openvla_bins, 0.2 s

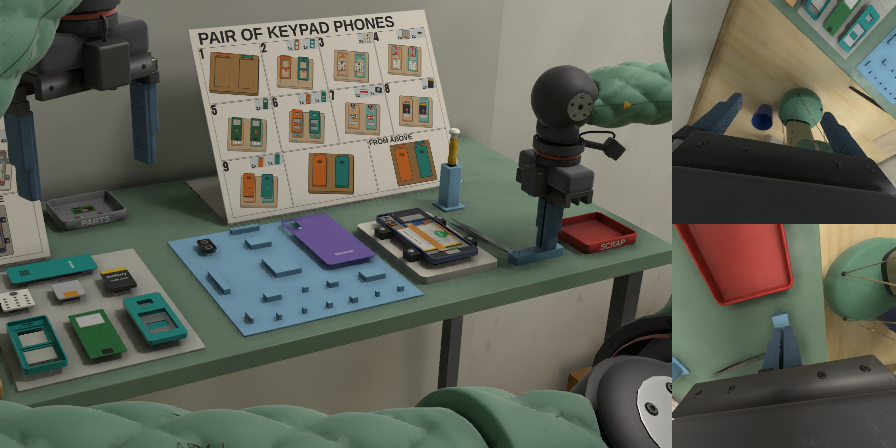R 300 22 1392, -3 91 40, 45 37 -81, 2. L -211 -50 838, -3 91 41, 64 -30 71, 110. Camera 604, 3 -91 -41

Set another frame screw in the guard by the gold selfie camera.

128 122 125 128 127 128 14 128 128 128 128 128 128 255
